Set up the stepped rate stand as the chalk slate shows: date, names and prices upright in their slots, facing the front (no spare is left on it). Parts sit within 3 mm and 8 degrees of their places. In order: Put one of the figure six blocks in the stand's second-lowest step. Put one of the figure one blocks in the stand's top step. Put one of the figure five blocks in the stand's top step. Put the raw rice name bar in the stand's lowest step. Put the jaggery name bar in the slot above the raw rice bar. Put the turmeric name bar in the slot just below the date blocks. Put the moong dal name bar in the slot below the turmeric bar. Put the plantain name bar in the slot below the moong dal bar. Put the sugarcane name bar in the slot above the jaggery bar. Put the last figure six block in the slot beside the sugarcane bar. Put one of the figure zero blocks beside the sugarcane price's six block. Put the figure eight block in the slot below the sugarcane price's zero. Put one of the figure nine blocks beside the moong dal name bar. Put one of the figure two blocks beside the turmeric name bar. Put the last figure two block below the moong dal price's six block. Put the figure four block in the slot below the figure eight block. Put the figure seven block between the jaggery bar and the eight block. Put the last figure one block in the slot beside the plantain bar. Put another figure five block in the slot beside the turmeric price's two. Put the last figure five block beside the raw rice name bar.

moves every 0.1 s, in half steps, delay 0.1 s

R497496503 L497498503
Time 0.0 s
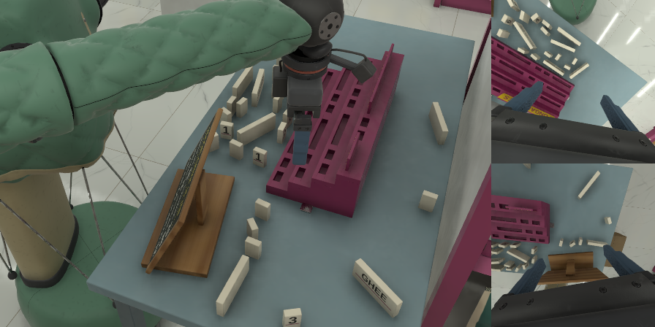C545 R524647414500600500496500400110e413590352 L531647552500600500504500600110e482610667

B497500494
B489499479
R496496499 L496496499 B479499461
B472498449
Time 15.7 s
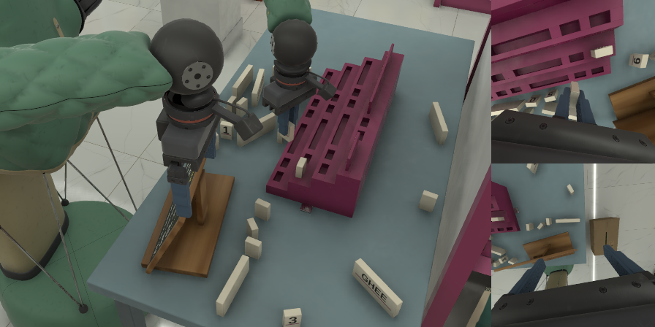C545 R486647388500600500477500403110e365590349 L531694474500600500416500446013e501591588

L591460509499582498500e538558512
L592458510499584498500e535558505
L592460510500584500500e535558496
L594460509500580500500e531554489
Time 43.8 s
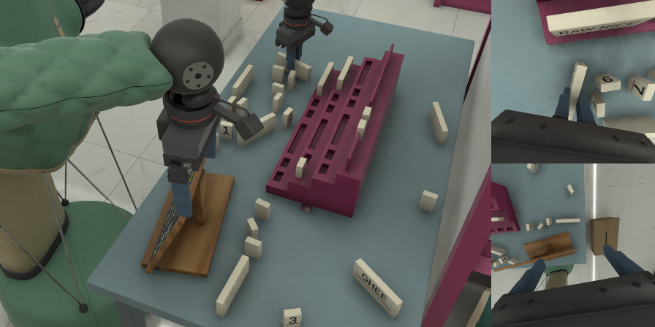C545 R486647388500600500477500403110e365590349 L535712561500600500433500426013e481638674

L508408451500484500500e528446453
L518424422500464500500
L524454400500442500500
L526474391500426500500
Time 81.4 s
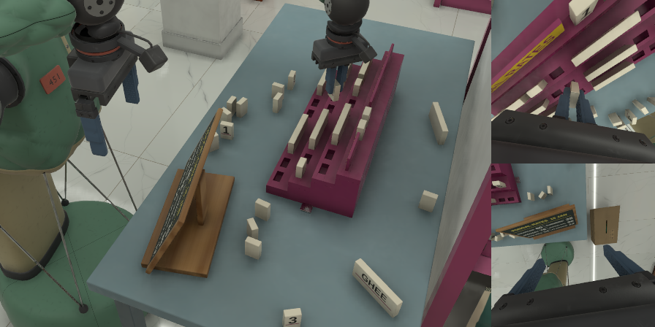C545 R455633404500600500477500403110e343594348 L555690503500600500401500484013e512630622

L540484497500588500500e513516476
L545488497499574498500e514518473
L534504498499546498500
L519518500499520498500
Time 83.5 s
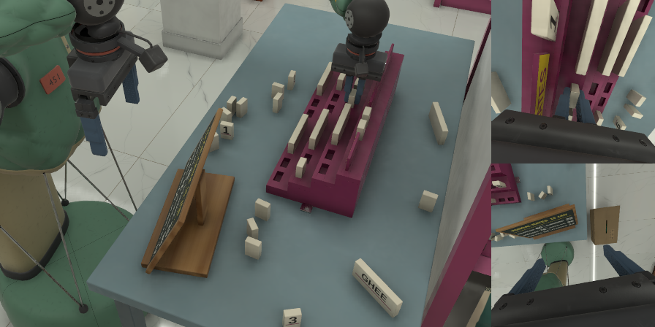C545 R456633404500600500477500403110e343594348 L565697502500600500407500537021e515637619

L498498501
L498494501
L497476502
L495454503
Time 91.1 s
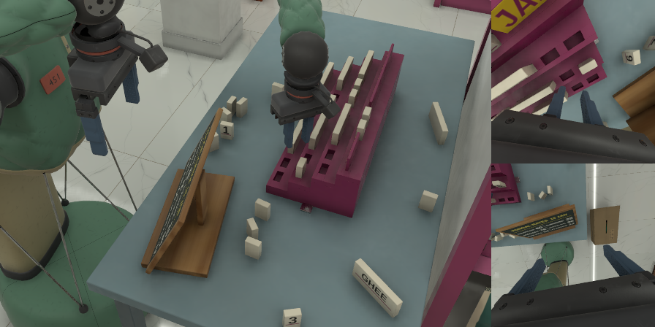C545 R455633404500600500477500403110e343594348 L527698460500600501414500449030e518623582

L441504400498434501500e493486390
L442506406497446499500
L448510417499462498500
L460518437500478500500
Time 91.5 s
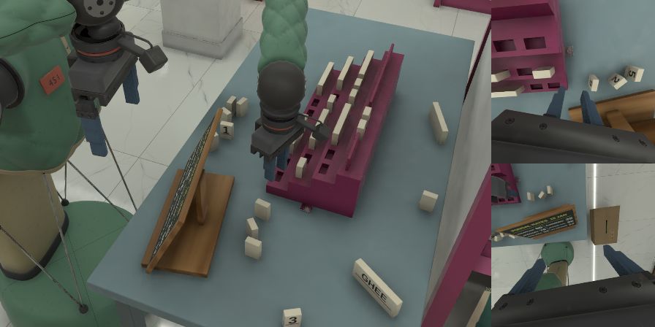C545 R456633404500600500477500403110e344593348 L516700440500600500442500418030e516620562

L477526465
L492522491
L497510502
hold
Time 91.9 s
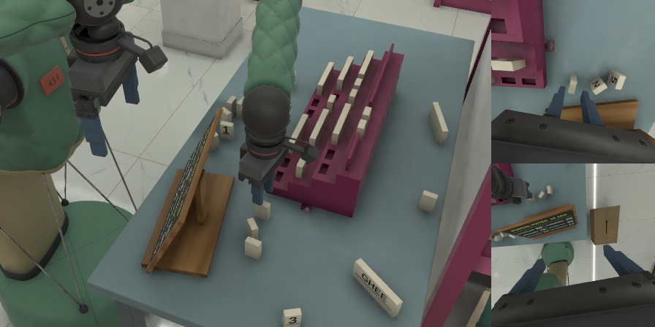C545 R456633404500600500477500403110e344593348 L512705433500600501448500415030e516622557

L498496501
hold
L499504503
L501516506
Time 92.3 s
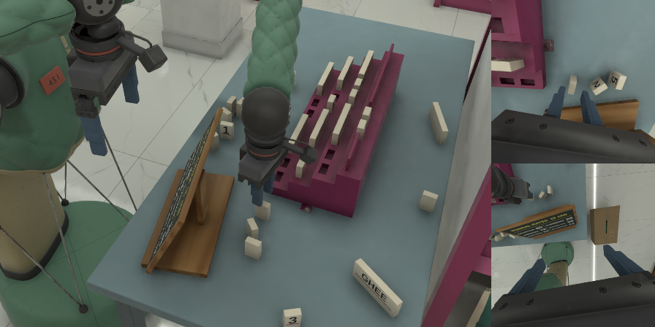C545 R455633404500600500477500403110e344593348 L511705433500600500448500415030e516622556

L501530506498502501500
L500538504
L498538504
L497530502
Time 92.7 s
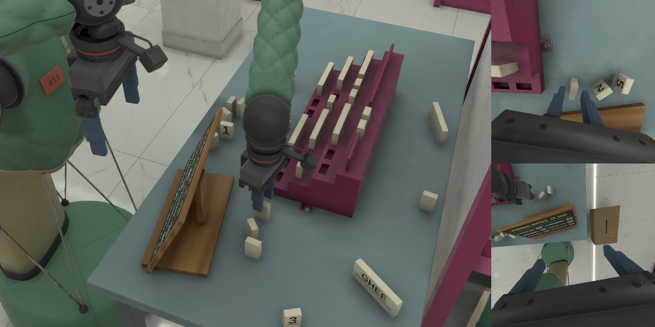C545 R456633404500600500477500403110e344593348 L512712433499600500447500415030e517626557

L498518501499500498470
hold
hold
hold
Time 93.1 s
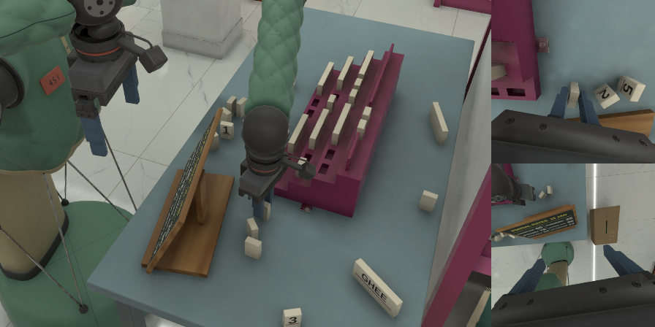C545 R455633404500600500477500403110e344593348 L512715433500600499447500415013e518628556

hold
hold
L499486503
L498464504
L501432506500496500500e491472501
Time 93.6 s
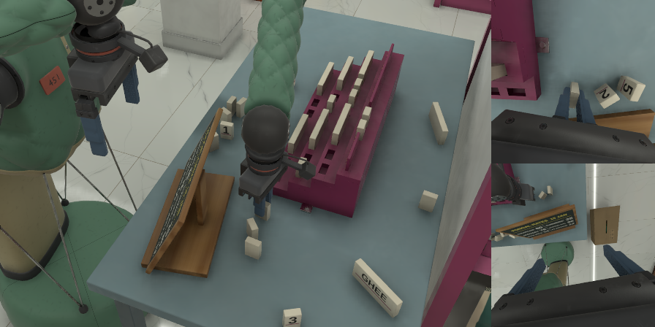C545 R456633404500600500477500403110e344593348 L512714433500600499447500415013e517626557

L508404514500492500500e486456508
L517402525500472500500
L528428539500442500500
L537456546500418500500
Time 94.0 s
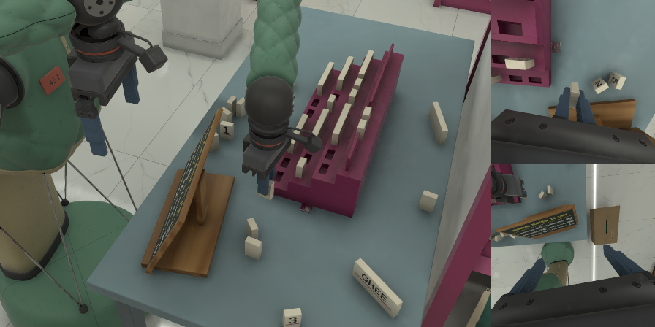C545 R455633404500600500477500403110e344593348 L514697437500600500459500409013e514616563

L539470549501410502500
L537480546501410502500
L537482546500408500500e486466523
L535484547502410499500
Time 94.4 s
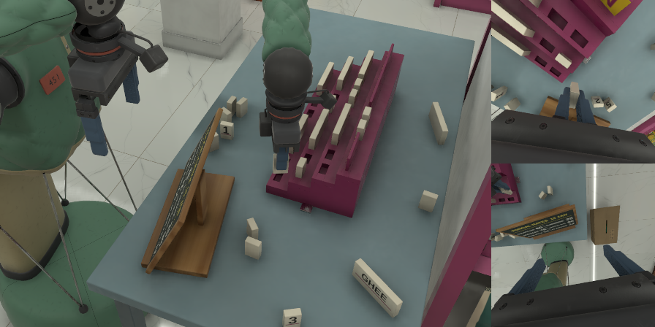C545 R456633404500600500477500403110e344593348 L523692446499600500522500403013e511608571

L536484548502410499500
L537488550500410500500
L541490553500410500500
L536506548500428500500
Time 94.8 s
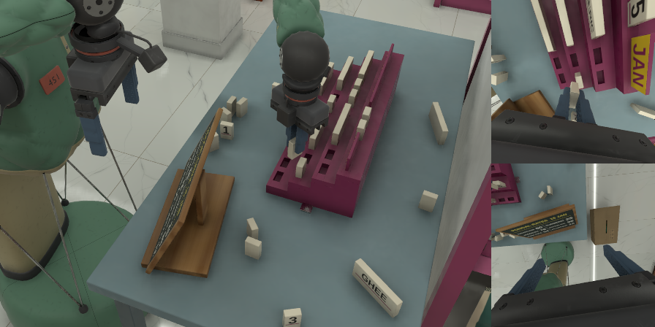C545 R455633404500600500477500403110e344593348 L530689456500600500577500436013e508601577

L532530542500450500500
L522546529500476500500
L510544513500492500500
L500528504
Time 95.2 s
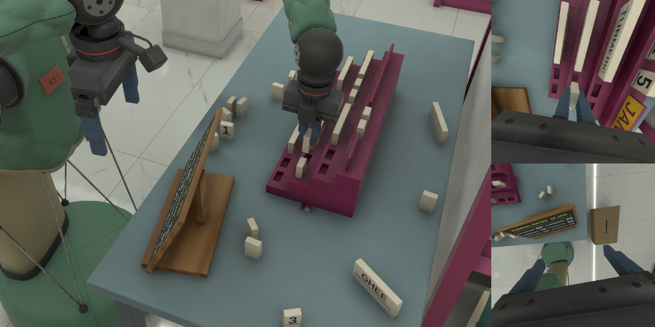C545 R456633404500600500477500403110e344594348 L537696463500600500593500463013e508602580

hold
L497498502499500498500
hold
hold
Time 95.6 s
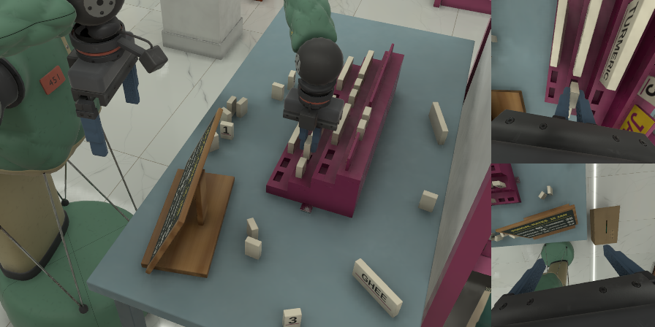C545 R455633404500600500477500403110e343594348 L536699463500600500593500463013e509603580

L498502501
L498508501
L498516501
L498522504
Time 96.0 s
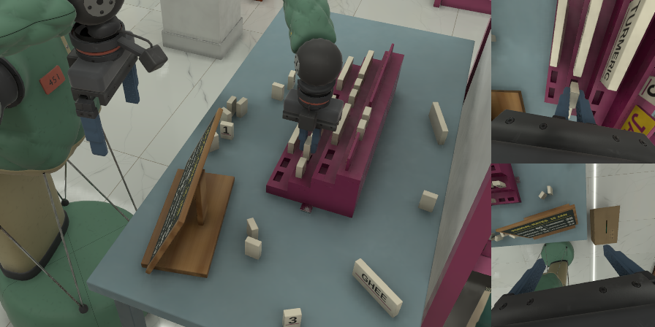C545 R456633404500600500477500403110e344594348 L536700463500600500593500463013e509603580

L498522504
L499518503
L498508501
hold
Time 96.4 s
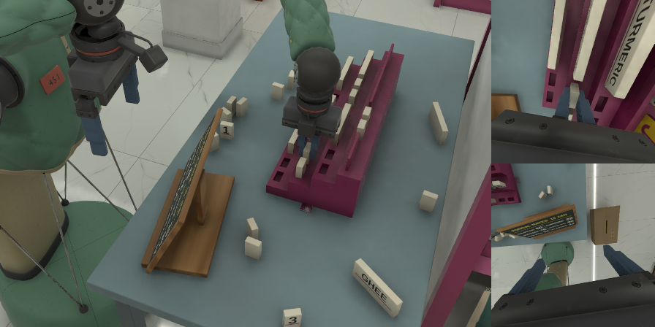C545 R456633404500600500477500403110e344594348 L536705463500600500593500463013e510605579

hold
L499498503500500500514
hold
hold
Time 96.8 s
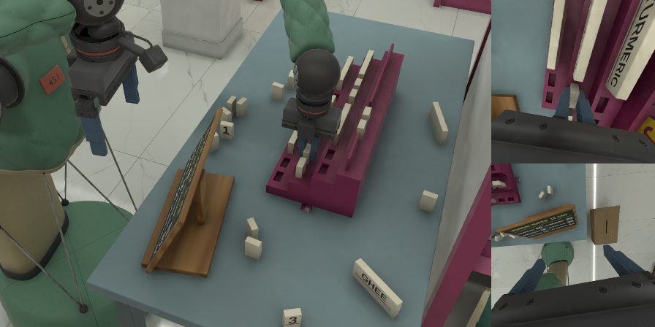C545 R455633404500600500477500403110e343594348 L536705463500600500593500463027e510605579

hold
L498492501
L497472502e498494492
L495452499500502500500e493486492
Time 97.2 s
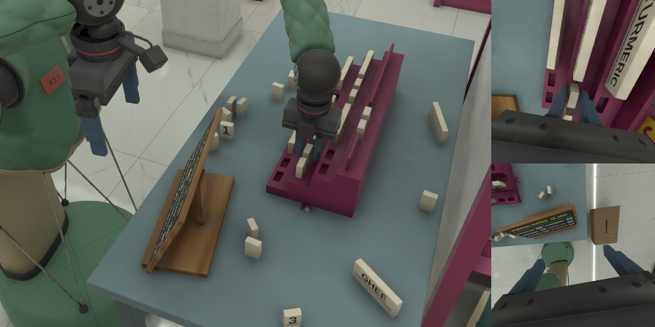C545 R456633404500600500477500403110e343594348 L536703463500600500593500463027e510604579

L480448475498520501500e497496479
L462462448497544502503e507516461
L456482438495568503500e518536457
L462496444493584504500e526550461
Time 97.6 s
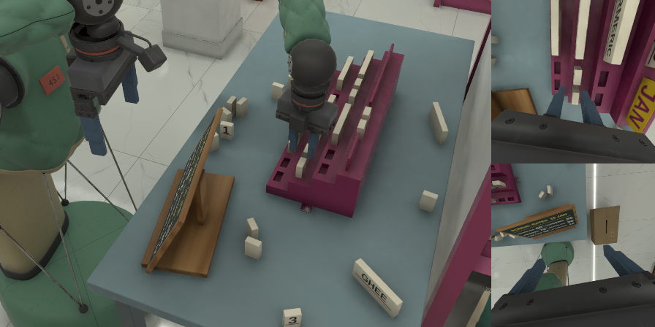C545 R455633404500600500477500403110e343594348 L530696454499600498579500438030e510604575

L464504452494590506500
L466502455495592508500
L464500456497592507500
L464502456497592507500
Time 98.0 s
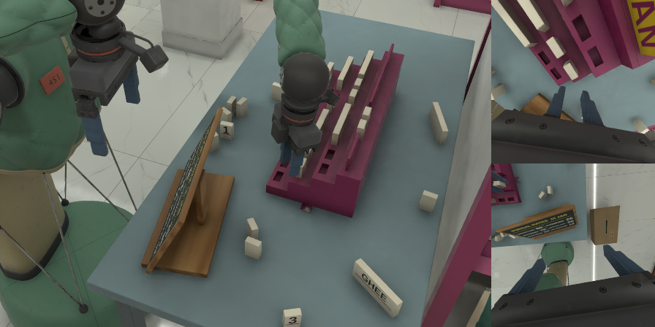C545 R456633404500600500477500403110e344593348 L524697444492600498524500403030e514615568

L462502455500594507500
L464502456501592506500
L464502456501592506500
L468502458502592508500
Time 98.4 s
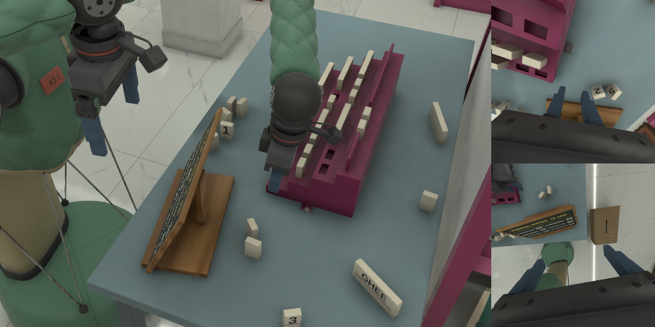C545 R455633404500600500477500403110e344593348 L516698434488599506458500409030e516624556

L468502458504592507500e493532418
L466502455505590504500
L464506452504578502500
L464514452504560502500
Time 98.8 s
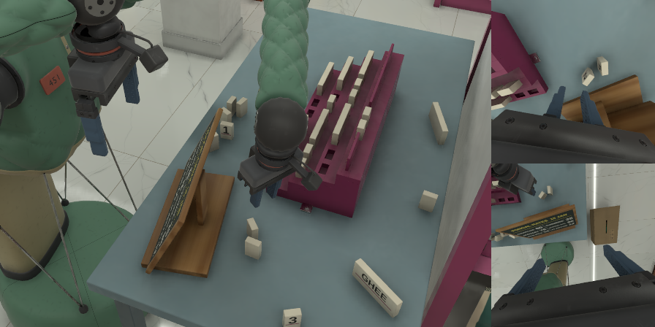C545 R455633404500600500477500403110e344593348 L510699424491598516413500451030e514629541

L475522466503534501500
L486526485500514500500
L497518499
hold
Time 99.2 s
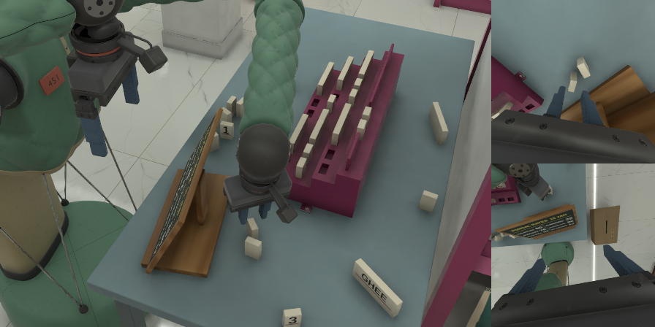C545 R456633404500600500477500403110e344593348 L506704419493598519406500466030e513632534

hold
hold
L499508503500498500500
L503522505
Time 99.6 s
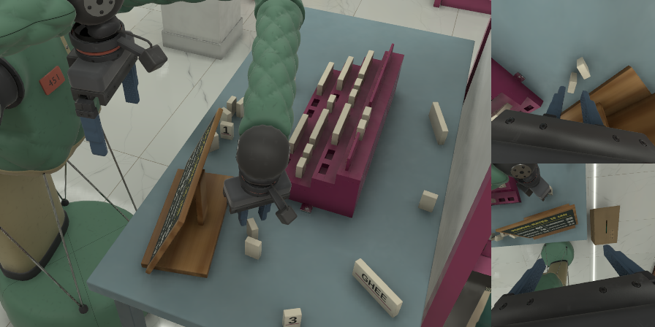C545 R455633404500600500477500403110e344593348 L506705419493598518406500466030e513633534

L504538507500498500500
L500544504
L499538503
L498526501500500500470
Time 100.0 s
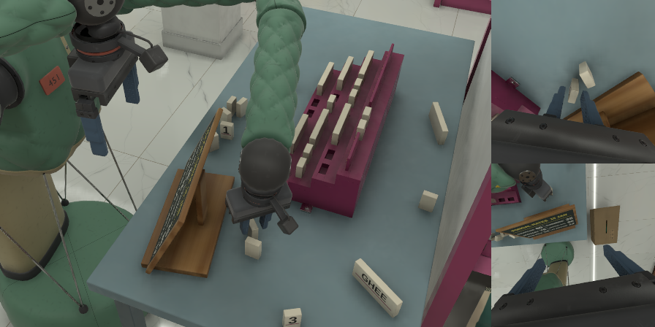C545 R456633404500600500477500403110e344593348 L507714419493598519406500465030e515637534

L498510501
hold
hold
L498494504
L498472504
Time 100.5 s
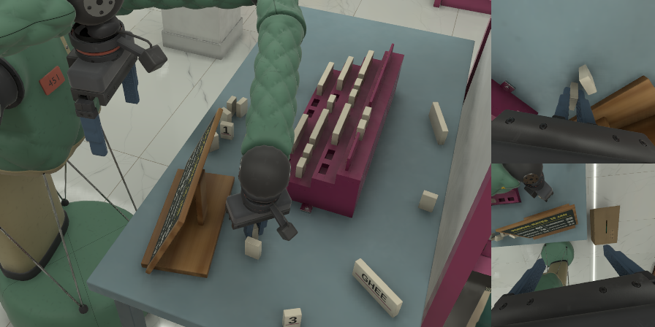C545 R455633404500600500477500403110e344593348 L507715419493598519406500465013e515638534

L501446506500496500500
L518426522500482500500
L533422541500462500500
L544438551500438500500
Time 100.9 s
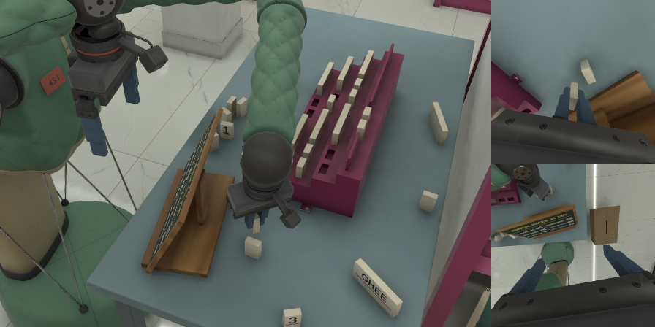C545 R455633404500600500477500403110e344593348 L509704422491598518410500457013e515632540

L544460551500418500500e508480553
L545476548500408500500e508484553
L544480546500406500500e506482557
L541480545500406500500
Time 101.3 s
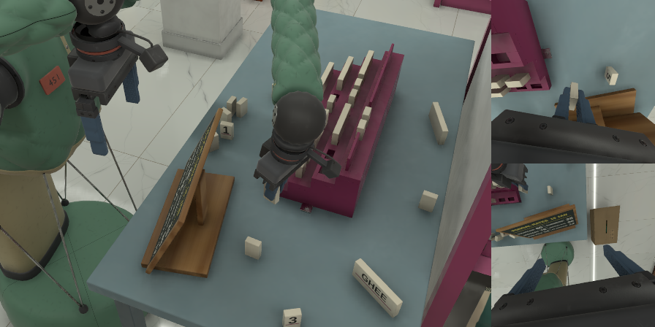C545 R456633404500600500477500403110e344593348 L519697431483598510449500414013e517626553

L541480545500404500500
L543478544500406500500
L546480547500404500500
L546480547500406500500
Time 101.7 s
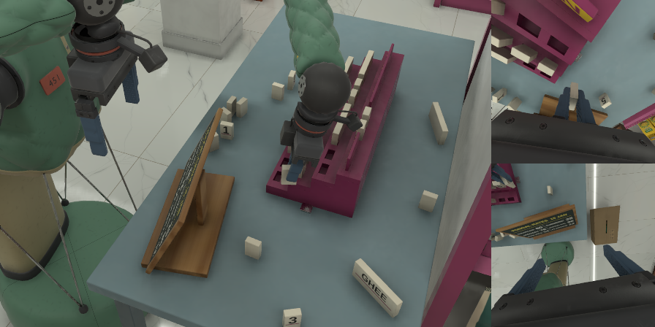C545 R455633404500600500477500403110e343594348 L528693441480598497515500401013e516620568

L545480545500408500500e489464548
L548478546500404500500
L548478546500410500500
L555482553500420500500
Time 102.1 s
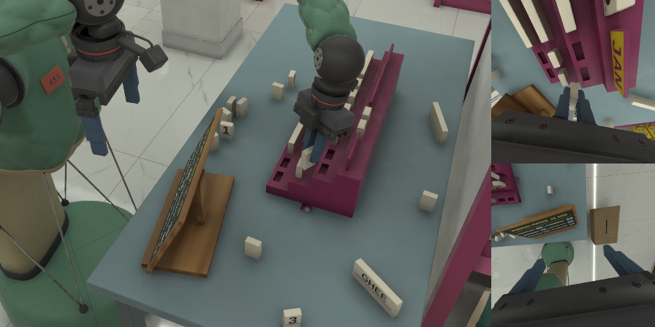C545 R455633404500600500477500403110e343594348 L538690450486598485573500432013e513610580

L552488555500440500500
L540504544500464500500
L518518522
L505518509
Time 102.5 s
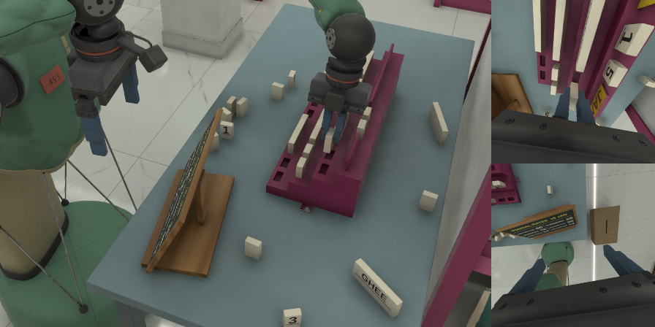C545 R455633404500600500477500403110e343594348 L547689459492598481593500463013e511608586

hold
hold
hold
hold
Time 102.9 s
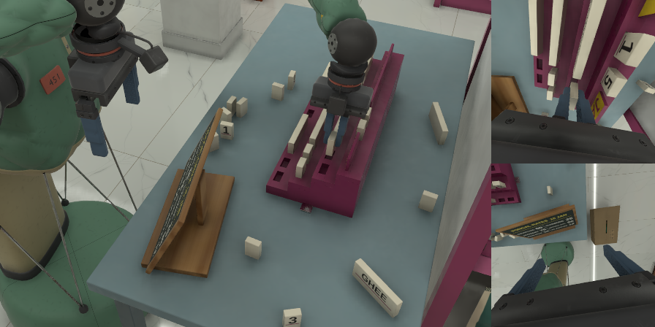C545 R456633404500600500477500403110e343594348 L548691459493598482593500463013e511608587

hold
hold
hold
hold
hold
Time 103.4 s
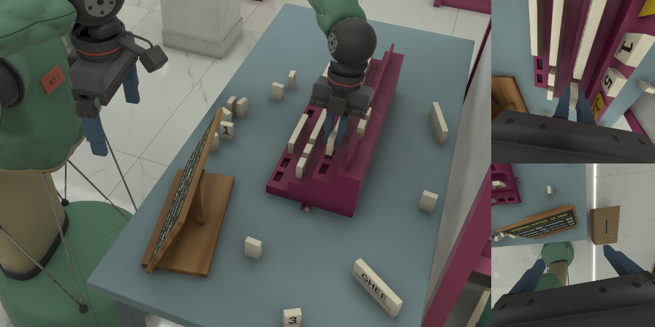C545 R456633404500600500477500403110e343594348 L548691459493598482593500462013e512608586

hold
L499500503
L500506504
L500516504500502500500
L499522503
L497522502
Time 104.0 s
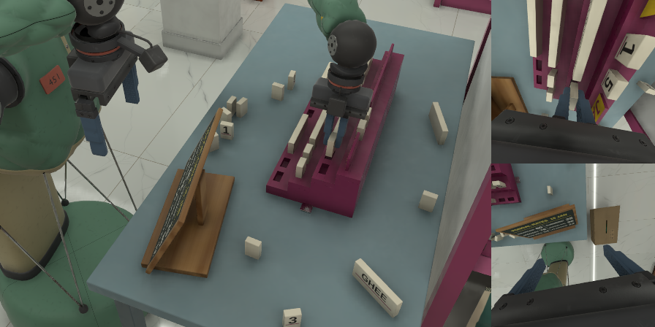C545 R455633404500600500477500403110e343594348 L548694459492598482592500462013e512610586

L497516502
L499510503
L499502503
hold
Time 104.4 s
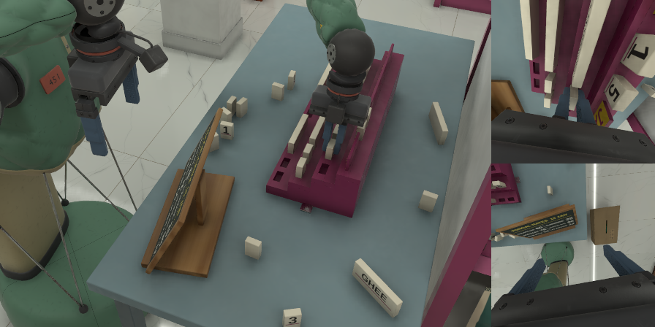C545 R456633404500600500477500403110e343594348 L548697459492598482592500462013e513611586

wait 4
L498496504
hold
hold
hold
L499480503496500500500
L499466503489500504500
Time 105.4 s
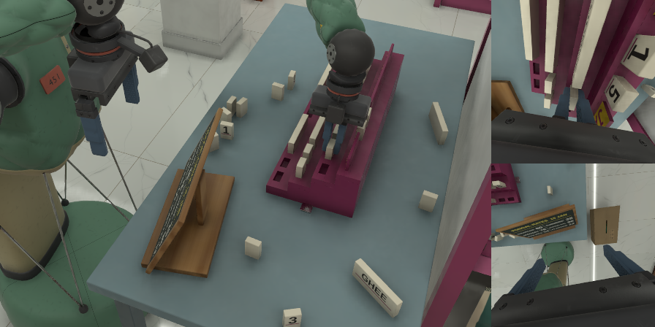C545 R456633404500600500477500403110e343594348 L548696459492598481592500462013e513611587

L499464503472500512500
L499478503456500519500
L503486505446500523500
L503492505444500524500
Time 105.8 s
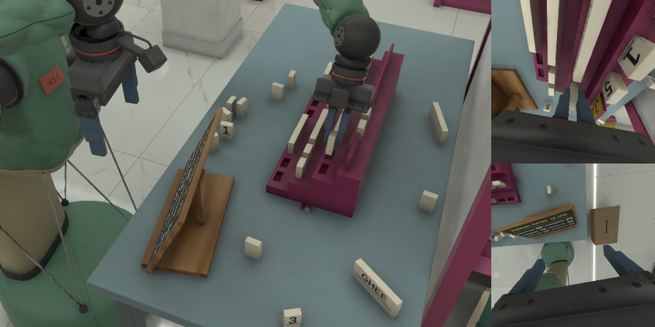C545 R456633404500600500477500403110e344593348 L548691459481588456592500462013e516623602

L501496502448500522500
L497502499456500517500
L496508500471500510500
L497516502485500506500
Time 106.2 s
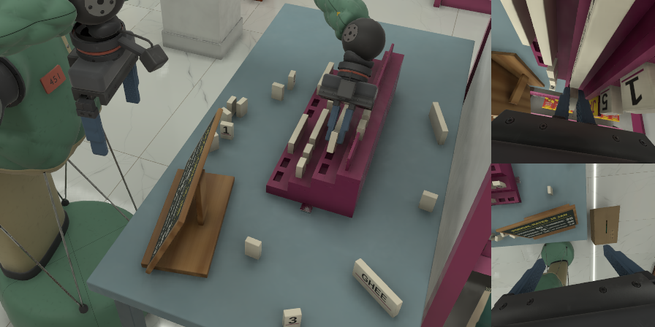C545 R456633404500600500477500403110e343594347 L548692459472568432592500462013e518643614

L498510501
L499504503498500501500
hold
hold
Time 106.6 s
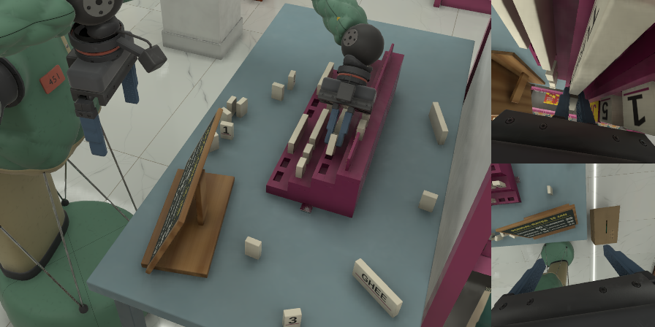C545 R455633404500600500477500403110e343594347 L548694459472567431592499461013e518645615

L499500503
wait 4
L497502502498498504500
L497506502496496505500
L497514502
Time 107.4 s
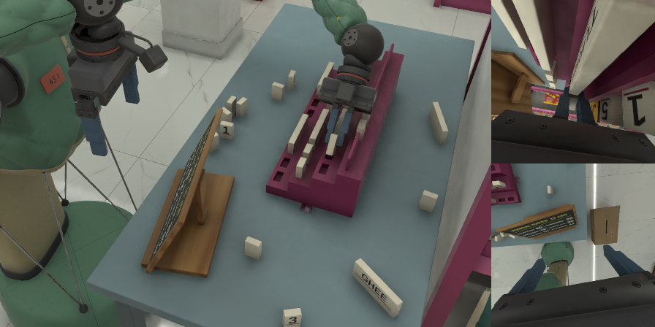C545 R456633404500600500477500403110e343594348 L548693459472566431592499462013e518645615

L498524504
L497530502
L497534502
L497536502
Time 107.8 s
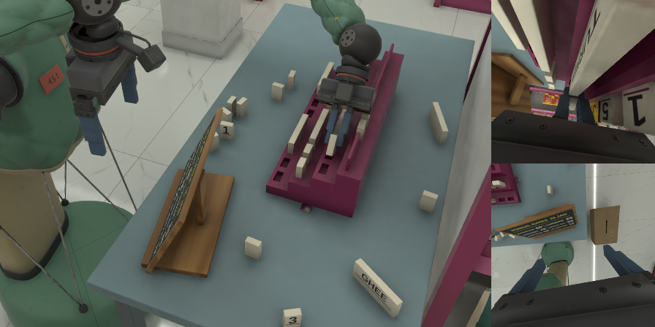C545 R455633404500600500477500403110e344593348 L548694459474567430592497462013e518645615

L497536502498498513500
hold
hold
hold
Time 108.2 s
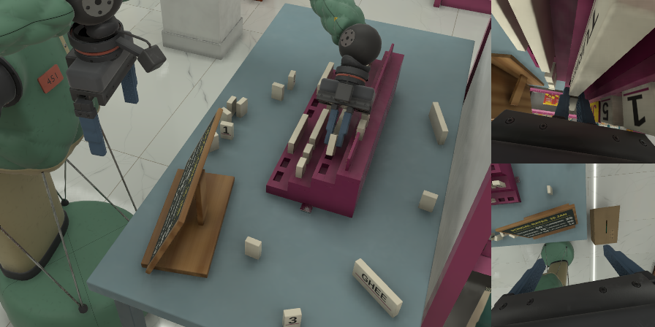C545 R455633404500600500477500403110e344593348 L548694460474567431592496461013e518645615

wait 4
L494538506496496516500
L493544509494496522500
L493550509
L493558509
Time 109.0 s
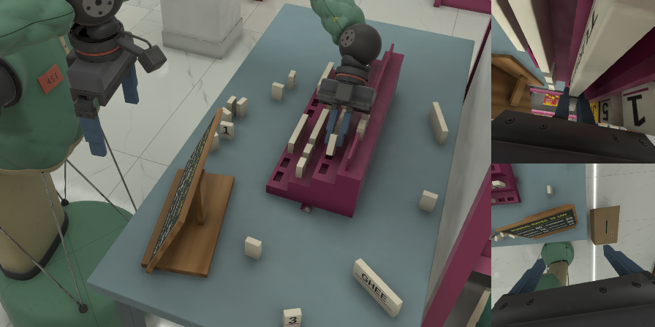C545 R455633404500600500477500403110e344593348 L548694460474567431592496461013e518645615

L492566507
L502500503500500500500
hold
hold
